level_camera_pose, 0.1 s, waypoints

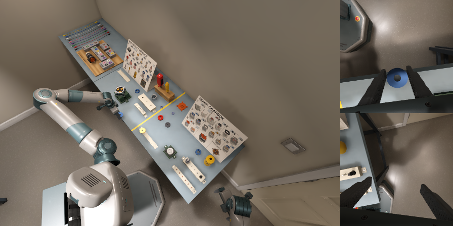R 284 1010 -19, 0 100 0, 34 0 -94, 128. L -453 1152 627, 0 100 0, -64 0 77, 53. Base. Camera 1173, -1 87 49, 100 1 0
R571752245500600500534500406128 L387788407500600500436500577053 B500500500

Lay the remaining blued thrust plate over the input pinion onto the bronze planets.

R571753245500600500534500406128 L387770420500600500436500576049
